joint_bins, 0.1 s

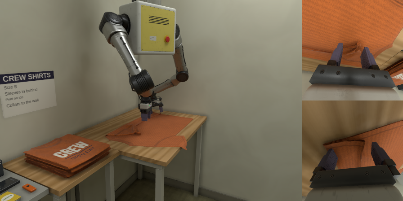R joints 6 38 -40 77 38 -77 -87, 312 -370 811, -26 -10 -96, -90 -34 27, 93. L joints -44 1 -43 110 -28 -77 71, 20 1 897, -1 0 -100, -49 87 0, 50. Torso joints 601. Base. Camera -979 863 1302, 72 -66 -21, -67 -74 1

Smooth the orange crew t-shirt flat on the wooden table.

128 128 128 128 128 128 128 254 131 121 133 123 128 129 135 137 128 128 128 128
